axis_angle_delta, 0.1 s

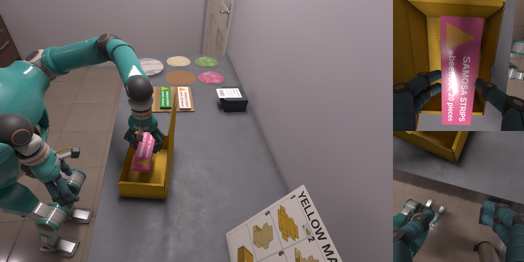R 412 -223 950, 14 12 -98, 51 -86 -3, 75, tips 0 -47 146, 12 46 147, -12 45 147. L 571 -24 921, -1 0 -100, -100 -8 1, 50, tips 0 34 146, 12 -33 147, -12 -33 147. Base. Camera 758 -553 1537, -2 72 -69, 99 11 8

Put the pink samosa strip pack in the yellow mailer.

right position: 0.0 0.1 0.0; gripper: 7.5; thumb: 0.0 0.0 0.0; index: 0.0 0.0 0.0; middle: 0.0 -0.1 0.0
left position: 0.3 -0.8 -0.1; rotation: -0.52 -0.85 0.07 0.4; gripper: 3.5; thumb: 0.0 -0.8 -0.2; index: 0.0 0.7 -0.1; middle: 0.0 0.7 -0.1
base: 0.0 0.0 0.0
